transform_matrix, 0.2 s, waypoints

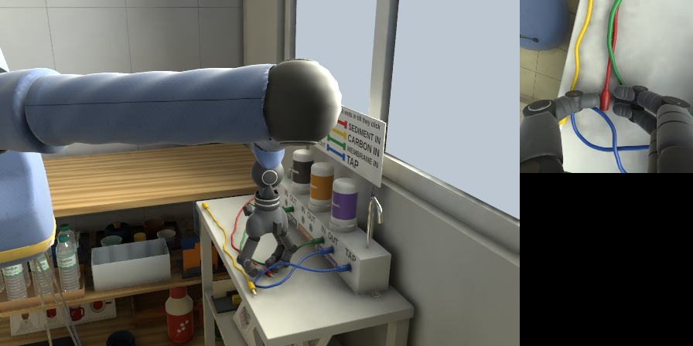R 628 -266 8, 0 1 -100, 99 13 0, 20, tips 0 -22 158, 15 20 160, -15 21 160. Base. Camera 111 -1188 641, 45 83 -33, 88 -48 0
matrix: -0.132 0.991 -0.004 0.628 0.991 0.132 0.007 -0.266 0.008 -0.003 -1.000 0.008; gripper: 0.020; thumb: 0.000 -0.022 0.158; index: 0.015 0.020 0.160; middle: -0.015 0.021 0.160
base: 0.000 0.000 0.000

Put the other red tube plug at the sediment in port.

matrix: -0.132 0.991 -0.003 0.629 0.991 0.132 0.006 -0.266 0.007 -0.002 -1.000 0.004; index: 0.015 0.021 0.160
